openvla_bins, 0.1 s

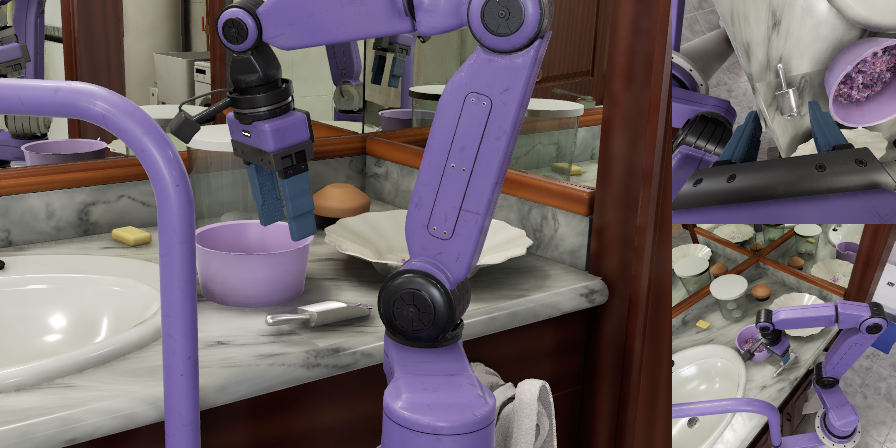R -55 -5 1032, 17 91 37, -53 -23 81, 60. Camera 1437, 2 -97 -26

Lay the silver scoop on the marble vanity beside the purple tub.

done
